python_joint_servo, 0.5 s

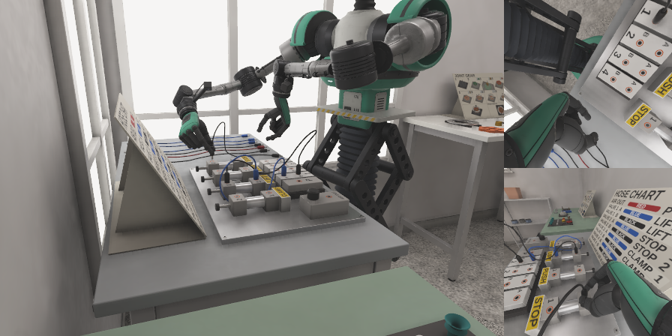R joints 46 41 -49 74 106 -67 -25, 494 -132 91, -41 44 -80, 69 72 4, 2, tips 16 35 124, 16 59 126, 7 45 63, -10 43 56, -22 42 51. L joints 77 9 -96 113 -111 78 73, 290 -133 116, 53 -47 -71, 66 -29 69, 15, tips 15 -26 124, 15 -67 125, 7 -43 74, -10 -40 66, -21 -39 59. Torso joints 350. Base. Camera 926 805 365, -50 -81 -31, -85 53 0
right.servo_j([0.804, 0.715, -0.855, 1.284, 1.857, -1.161, -0.441])
right.gripper.move(0.002)
right.move_thumb(0.016, 0.035, 0.124)
right.move_index(0.016, 0.059, 0.126)
right.move_middle(0.007, 0.045, 0.063)
right.move_ring(-0.010, 0.043, 0.056)
right.move_little(-0.022, 0.042, 0.051)
left.servo_j([1.347, 0.165, -1.669, 1.971, -1.936, 1.355, 1.280])
left.gripper.move(0.015)
left.move_thumb(0.015, -0.026, 0.124)
left.move_index(0.015, -0.067, 0.125)
left.move_middle(0.007, -0.043, 0.074)
left.move_ring(-0.010, -0.040, 0.066)
left.move_little(-0.021, -0.039, 0.059)
torso.move(0.350)
base.move(0.000, 0.000, 0.000)

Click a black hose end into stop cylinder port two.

right.servo_j([0.801, 0.709, -0.855, 1.274, 1.857, -1.160, -0.449])
right.gripper.move(0.000)
right.move_thumb(0.016, 0.045, 0.121)
right.move_index(0.017, 0.049, 0.123)
right.move_middle(0.007, 0.045, 0.064)
right.move_ring(-0.011, 0.043, 0.056)
right.move_little(-0.021, 0.041, 0.051)
left.move_thumb(0.015, -0.025, 0.125)
left.move_ring(-0.010, -0.041, 0.067)
base.move(0.000, 0.000, -0.001)
